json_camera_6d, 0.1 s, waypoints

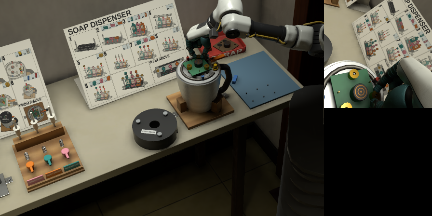R 123 -175 1809, 9 72 69, -92 -21 34, 2, tips 12 35 123, 16 60 124, 7 45 63, -10 43 56, -22 41 51. Base. Camera 2150, -7 -71 -70
{"arm": {"position": [0.123, -0.175, 1.809], "rotation": [-0.388, 0.662, -0.641, -0.918, -0.212, 0.336], "gripper": 0.002, "thumb": [0.012, 0.035, 0.123], "index": [0.016, 0.060, 0.124], "middle": [0.007, 0.045, 0.063], "ring": [-0.010, 0.043, 0.056], "little": [-0.022, 0.041, 0.051]}, "base": [0.000, 0.000, 0.000]}

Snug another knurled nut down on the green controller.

{"arm": {"position": [0.123, -0.175, 1.810], "rotation": [-0.392, 0.662, -0.639, -0.916, -0.214, 0.340], "gripper": 0.000, "thumb": [0.021, 0.065, 0.109], "index": [0.022, 0.032, 0.111], "middle": [0.007, 0.045, 0.063], "ring": [-0.011, 0.043, 0.056], "little": [-0.021, 0.041, 0.051]}, "base": [0.000, 0.000, -0.001]}
